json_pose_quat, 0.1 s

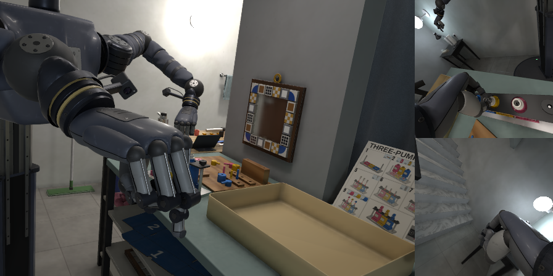R 688 -332 296, 43 1 -90, 90 -1 43, 0, tips 21 44 80, 18 47 124, 6 44 75, -10 40 66, -22 39 60. L 236 409 159, 1 -3 -100, -34 94 -3, 1, tips 15 -35 124, 16 -56 125, 7 -45 63, -10 -42 56, -22 -42 50. Base. Camera 839 -593 456, -43 88 -22, 88 46 12
{"right": {"position": [0.688, -0.332, 0.296], "rotation": [0.152, 0.691, 0.689, 0.159], "gripper": 0.000, "thumb": [0.021, 0.044, 0.080], "index": [0.018, 0.047, 0.124], "middle": [0.006, 0.044, 0.075], "ring": [-0.010, 0.040, 0.066], "little": [-0.022, 0.039, 0.060]}, "left": {"position": [0.236, 0.409, 0.159], "rotation": [0.004, -0.172, 0.985, -0.014], "gripper": 0.001, "thumb": [0.015, -0.035, 0.124], "index": [0.016, -0.056, 0.125], "middle": [0.007, -0.045, 0.063], "ring": [-0.010, -0.042, 0.056], "little": [-0.022, -0.042, 0.050]}, "base": [0.000, 0.000, 0.000]}

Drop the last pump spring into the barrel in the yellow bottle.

{"right": {"index": [0.018, 0.048, 0.125], "little": [-0.023, 0.038, 0.060]}, "left": {"position": [0.236, 0.409, 0.151], "gripper": 0.000, "thumb": [0.016, -0.045, 0.121], "index": [0.018, -0.046, 0.122], "ring": [-0.011, -0.042, 0.057], "little": [-0.021, -0.042, 0.050]}}
